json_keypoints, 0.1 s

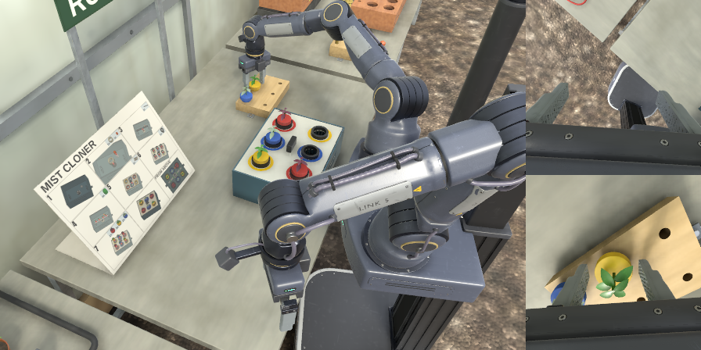R 502 -604 59, 0 0 -100, -71 -70 0, 62. L 320 399 325, 0 0 -100, 35 -94 0, 110. Base. Camera 312 792 1025, 7 -69 -72, -99 -13 3
{"right": {"points": [501.4, -604.3, 178.7, 530.7, -575.4, 58.9, 472.5, -632.8, 58.6]}, "left": {"points": [320.1, 399.1, 445.3, 342.9, 338.2, 325.3, 297.7, 460.2, 325.3]}, "base": [0.0, 0.0, 0.000]}

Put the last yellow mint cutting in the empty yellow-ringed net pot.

{"right": {"points": [501.1, -604.0, 179.2, 523.9, -582.1, 59.3, 479.3, -626.2, 59.2]}, "left": {"points": [319.9, 399.5, 445.3, 342.7, 338.5, 325.3, 297.5, 460.4, 325.2]}, "base": [0.1, 0.0, 0.000]}
